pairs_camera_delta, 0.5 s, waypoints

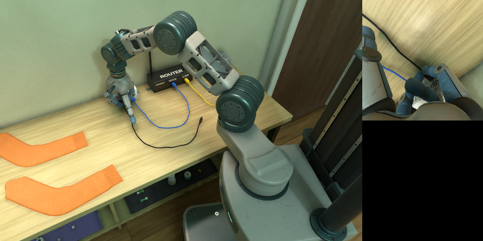R -248 -73 1112, -6 65 76, -47 -69 55, 84, tips 0 -126 135, 10 0 158, 0 -23 98, -7 0 155. Base. Camera 1551, 2 -69 -73

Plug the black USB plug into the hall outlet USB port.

position x=+1 y=+1 z=+1 rotation rx=-0.1 ry=+0.3 rz=+0.3 grip=-1 index index_x=+9 index_y=+0 index_z=+0 middle middle_x=+0 middle_y=+0 middle_z=+0 ring ring_x=-9 ring_y=+0 ring_z=+0 | base forward=+0 left=+0 turn_left=+0.1
